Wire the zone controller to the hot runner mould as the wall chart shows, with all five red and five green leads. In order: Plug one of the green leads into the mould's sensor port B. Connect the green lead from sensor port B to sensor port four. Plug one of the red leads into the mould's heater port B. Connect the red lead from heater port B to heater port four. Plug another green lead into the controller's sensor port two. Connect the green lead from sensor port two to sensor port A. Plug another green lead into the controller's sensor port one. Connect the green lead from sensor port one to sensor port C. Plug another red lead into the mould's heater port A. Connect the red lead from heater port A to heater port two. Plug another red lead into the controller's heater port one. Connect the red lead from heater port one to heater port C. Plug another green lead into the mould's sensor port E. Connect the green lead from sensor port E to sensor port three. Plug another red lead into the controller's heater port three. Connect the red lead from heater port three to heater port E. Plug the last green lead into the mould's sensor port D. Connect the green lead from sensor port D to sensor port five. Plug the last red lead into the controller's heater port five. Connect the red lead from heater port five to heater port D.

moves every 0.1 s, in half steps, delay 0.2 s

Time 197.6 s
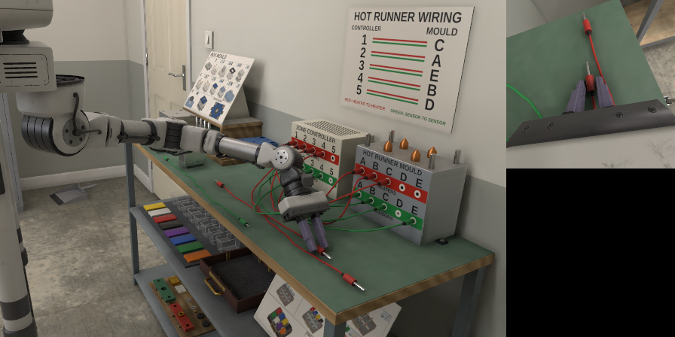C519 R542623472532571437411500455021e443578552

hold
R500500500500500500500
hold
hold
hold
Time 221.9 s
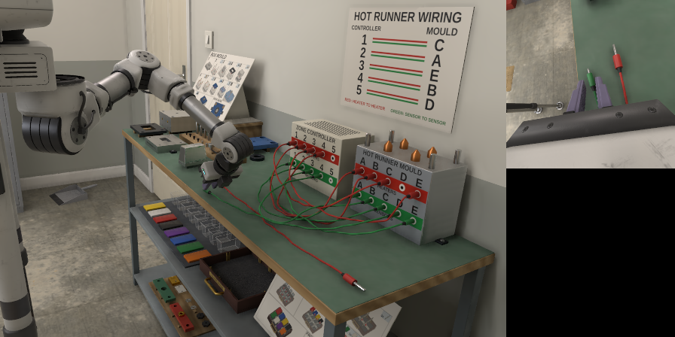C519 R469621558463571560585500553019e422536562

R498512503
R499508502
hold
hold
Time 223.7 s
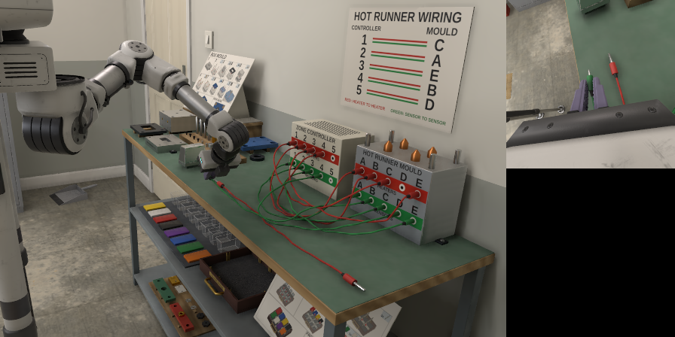C519 R471607557471571564591500541011e417525559

R545432480502538501500e487488498
R550446484500540500500e488502504
R556460485500540500500e496496499
R559470485500540500500e502494497
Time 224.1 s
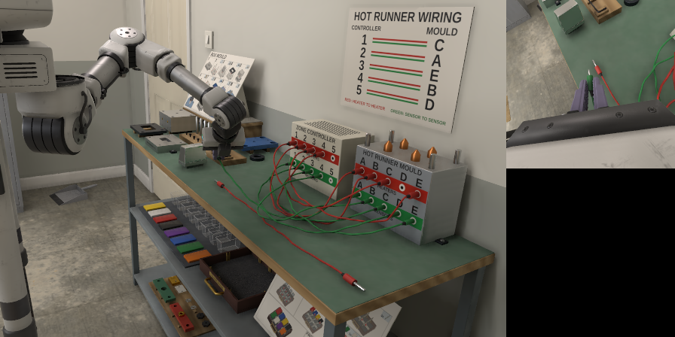C519 R480593553489571570599500515011e414520558

R564478486500540500500e504518508
R566486490500540500500e504528512
R569494492500540500500e507522507
R572496491500540500500e509514504
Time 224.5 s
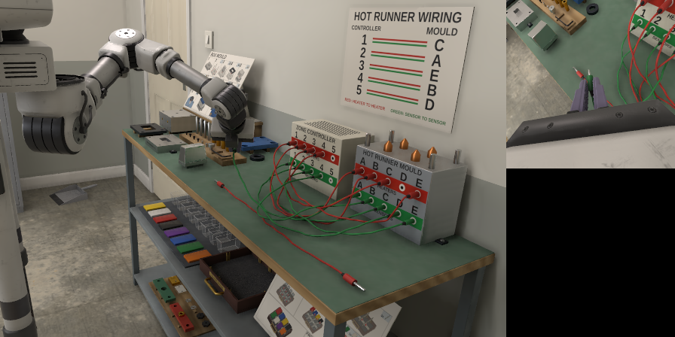C519 R493587550509571570599500487011e415523559

R576500492500540500500e511536512
R578506493498542499500e510546514
R580512497498540499500e509538511
R582512498500540500500
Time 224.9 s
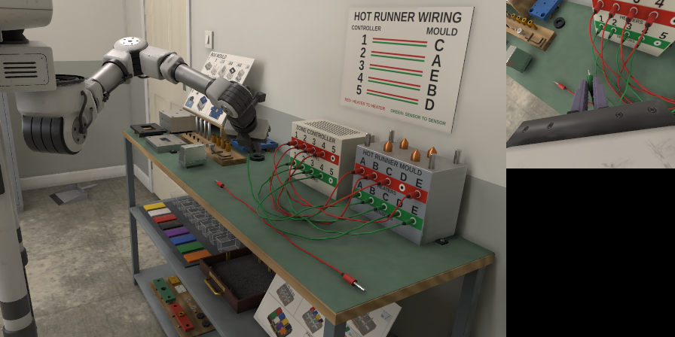C519 R508587549528571564591501459011e418529561

R586518499500540500500
R589524501500540500500
R591530505498540499500
R593538506498540499500
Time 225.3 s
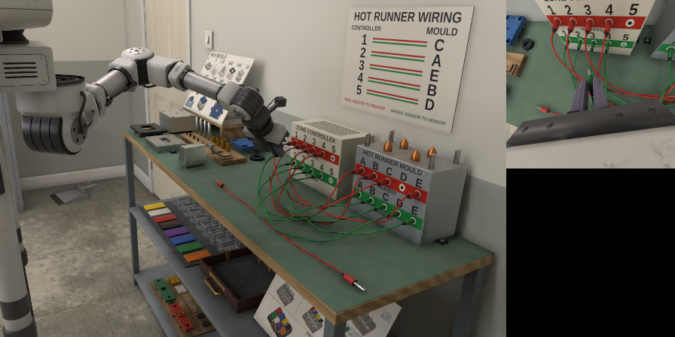C519 R526591548545571554576501435011e422534561

R592548508498538499500
R588558510500532500500
R574562512500524500500
R554560513500516500500
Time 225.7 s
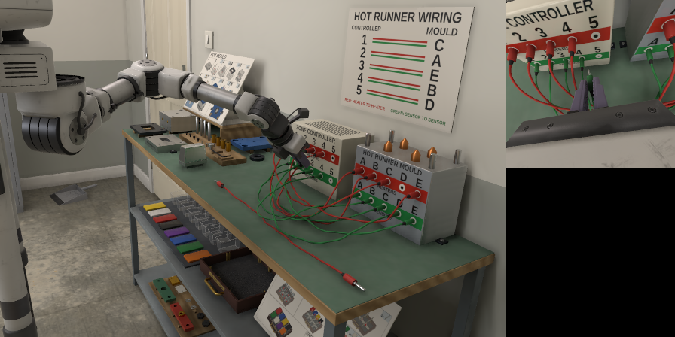C519 R545600550557572540557501418011e429543561

R534548511
R519534508498504499500
R509520504
hold
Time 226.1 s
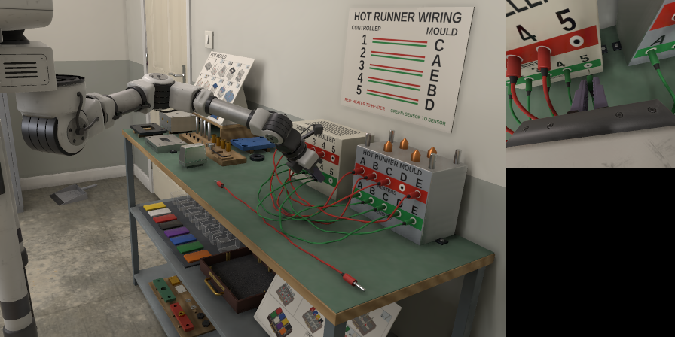C519 R554610552560572535550500413011e434551560

hold
hold
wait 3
R504500505
R506502509500498500500e508492496
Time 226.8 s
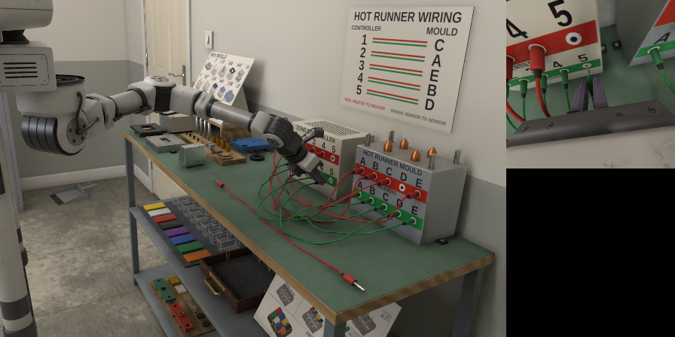C519 R554611552560572535550500413011e434551560

R510502510e508494496
R512500508
R513498506
R514500507
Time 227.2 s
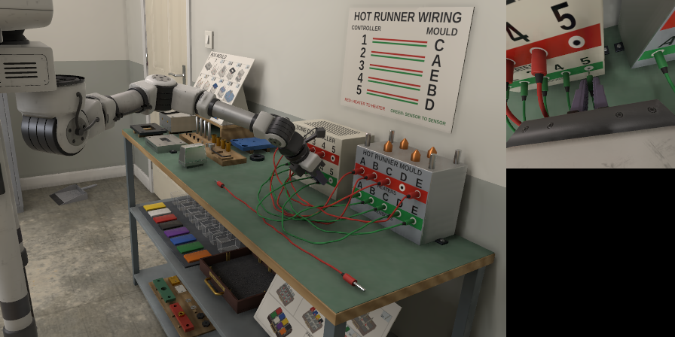C519 R556611554560572535551500414011e435551559

R515500510
R516500511
R516500511
R518500513
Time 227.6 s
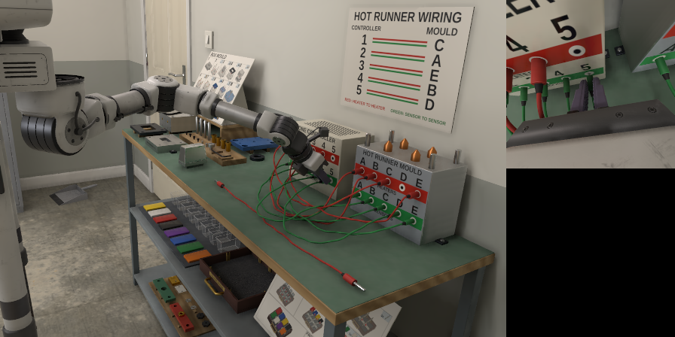C519 R558611555560572535551500414011e437551558

hold
R510500507
R503500502
R496500499
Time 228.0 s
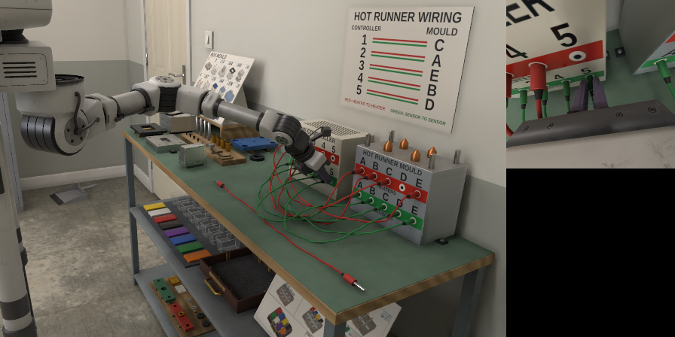C519 R559611555559573535551500414011e438551558

hold
R496498499
hold
hold
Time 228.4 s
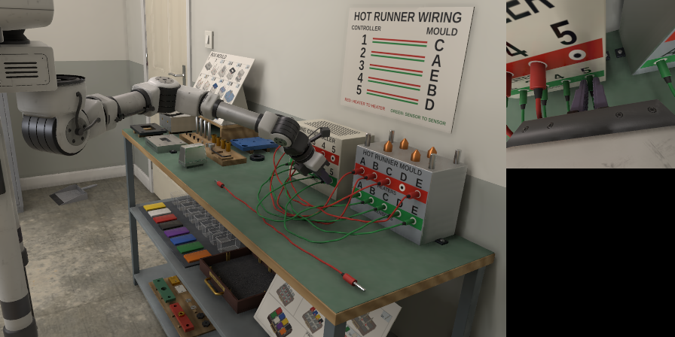C519 R559611555560571535550500414011e437552558

hold
R496498499500500500510
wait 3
R497498498
hold
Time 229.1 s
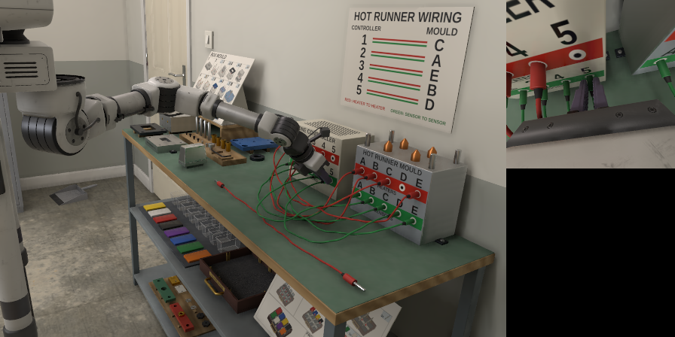C519 R558611555561571535550500413021e437551558

hold
hold
R497488498
R491476496500498500500
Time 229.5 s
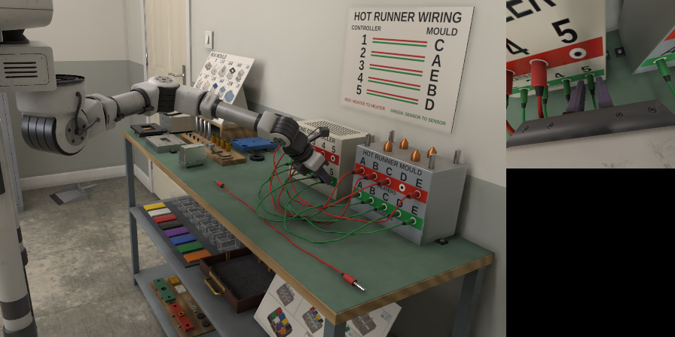C519 R558611555561571535550500414021e437551558

R481456492500494500500
R471440489500488500500
R458426488500480500500
R446424487500472500500e482442497
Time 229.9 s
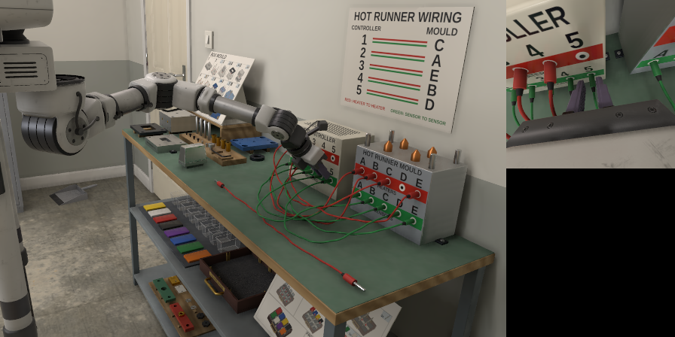C519 R555603554559571538554500416021e434547559

R441432493500466500500
R443448497502462501500
R446464501500460500500
R448476505500460500500
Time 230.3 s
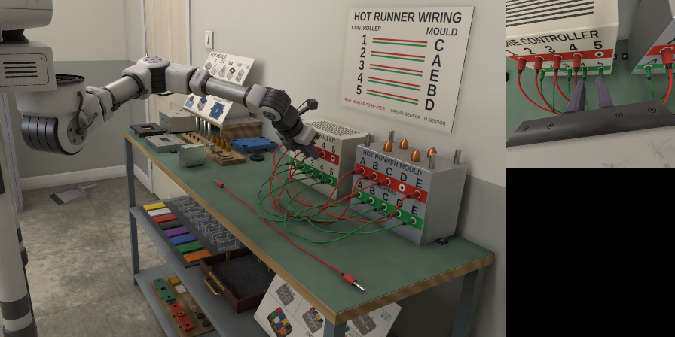C519 R543589552549571550571500430021e431536558

R448484508500460500500
R448490508502460501500
R448496508502460501500
R447500507500462500500
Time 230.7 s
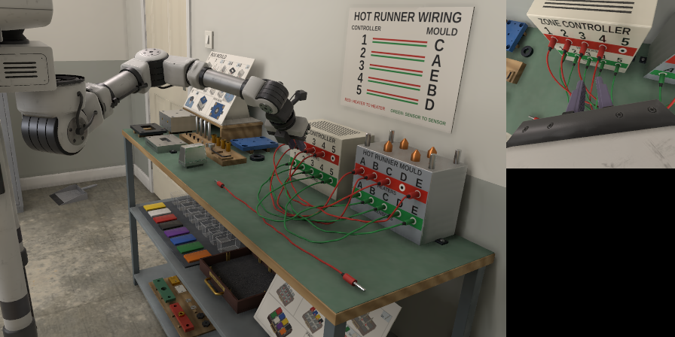C519 R532585553534571562588500452021e432532557

R447502507500462500500
R444502507500460500500
R442506506502460501500
R439508507502462501500
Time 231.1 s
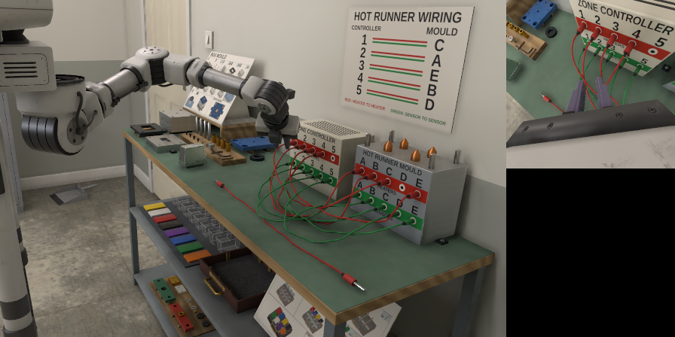C519 R521585555516571569598500478021e432531556

R438510506500462500500
R436512504500462500500e492484497
R433516505500460500500e492474494
R432520507502460501500e490486500
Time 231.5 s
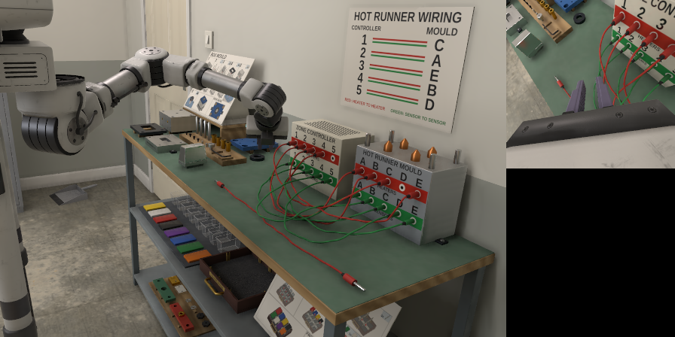C519 R508587556496571570600500505021e431531557

R430534510500462500500e487498505
R430548513500464500500e488496504
R434562518499466502500e487508508
R440572519499470502500
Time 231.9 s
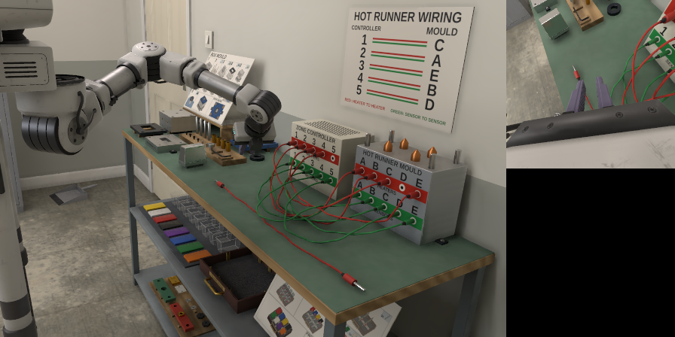C519 R494594558478571567595499532021e428528557

R456576521500478500500e494532513
R469570520500486500500e503512502
R483552515500492500500e509504497
R490534510
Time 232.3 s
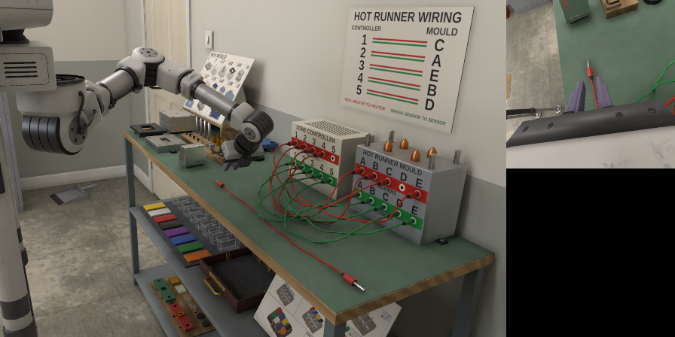C519 R484609562466571562588500548021e427533559

R497518505
hold
hold
R500500500
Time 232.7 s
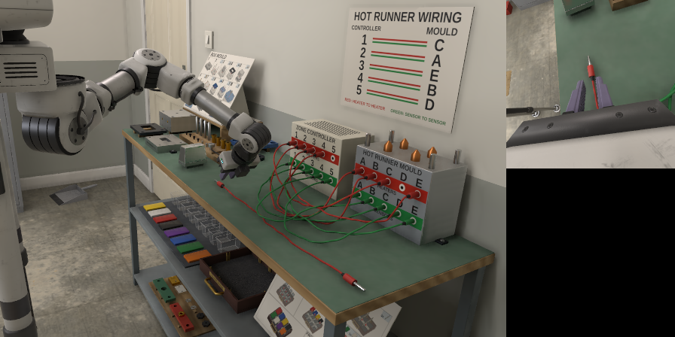C519 R483614564465571562587500549021e427534559

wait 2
R497506508
R491512516
R486522527500498500500
R483528532
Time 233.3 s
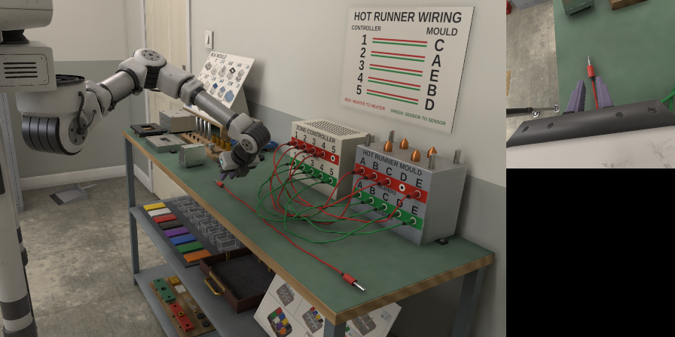C519 R482615565465571562587500549021e427534560

R483530532
R485528526
R489524516
R496520509
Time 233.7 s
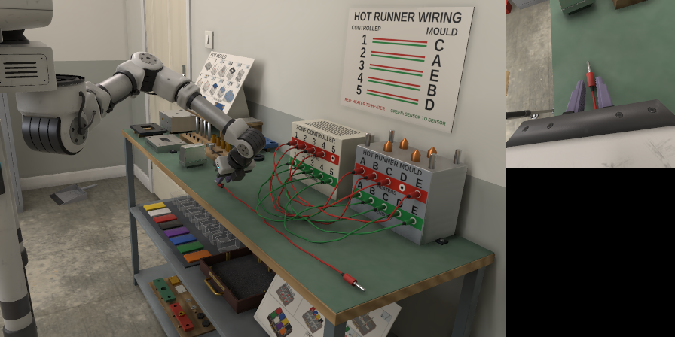C519 R479621572465571561587500550021e424537561

R499512504
R499506502
hold
R500502500500500500479
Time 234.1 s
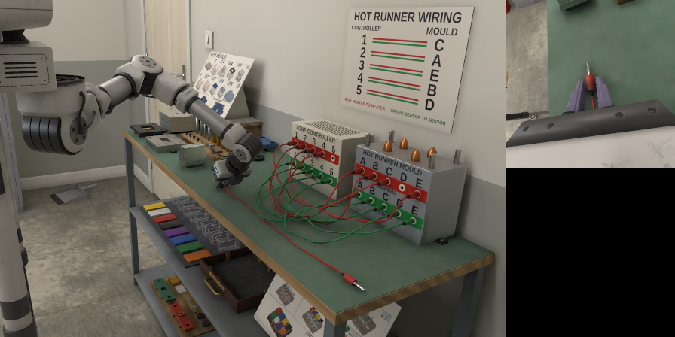C519 R478624573465571561587500550021e423539562

hold
hold
hold
hold
hold
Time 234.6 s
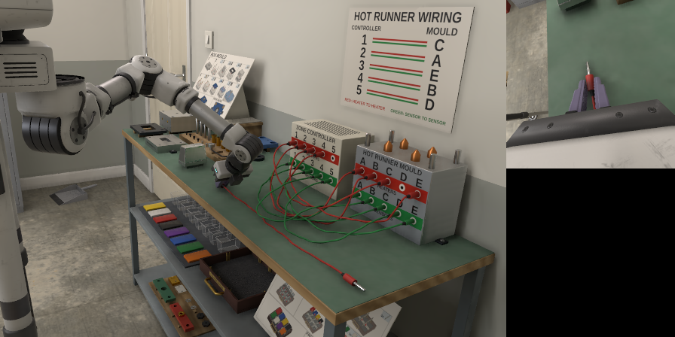C519 R478624573465571561587500550013e423539562

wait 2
R498490499
R499478497500502500500
R502460497500504500500
R506446492500508500500
R510428485500516500500
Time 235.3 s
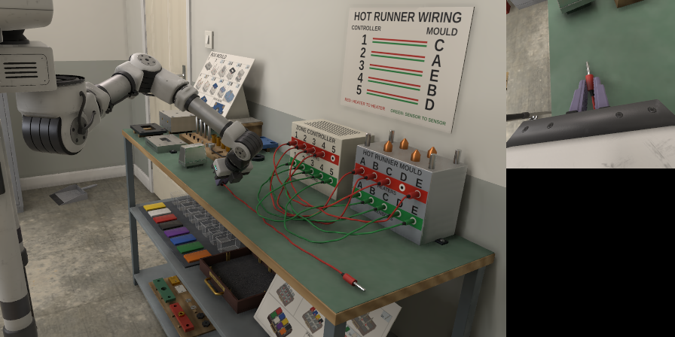C519 R478620572466571562587500549013e422536561

R514416480500522500500
R518414474499530502500
R521420466499534502500e472460491
R525432464500536500500e471482499
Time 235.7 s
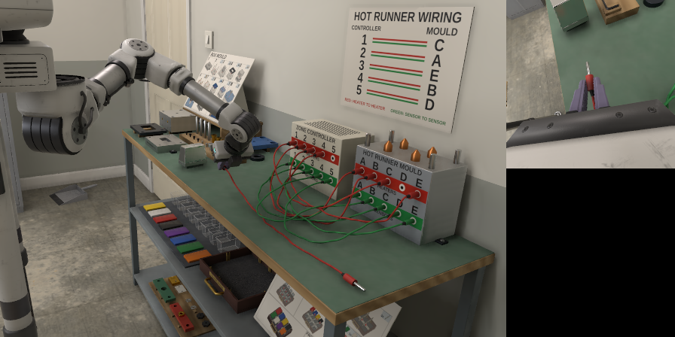C519 R481604568476571566594500534013e418524559

R527444465500538500500e476488500
R529456464500538500500e481496504
R532466464500538500500e484510509
R536476466500538500500e488510506
